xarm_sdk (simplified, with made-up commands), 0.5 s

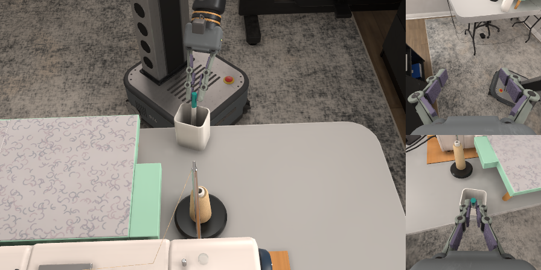R 492 -418 129, 39 -65 -65, -85 -52 1, 10. L 497 315 191, 27 -75 -60, -90 -43 13, 106. Camera 931 -840 797, -42 42 -80, 73 69 -2
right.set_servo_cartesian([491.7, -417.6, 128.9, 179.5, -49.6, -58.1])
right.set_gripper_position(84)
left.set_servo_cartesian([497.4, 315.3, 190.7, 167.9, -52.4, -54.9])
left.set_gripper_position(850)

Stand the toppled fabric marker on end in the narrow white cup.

right.set_servo_cartesian([491.5, -418.0, 128.8, 179.3, -49.5, -58.0])
right.set_gripper_position(269)
left.set_servo_cartesian([497.5, 315.3, 190.7, 168.0, -52.4, -55.0])
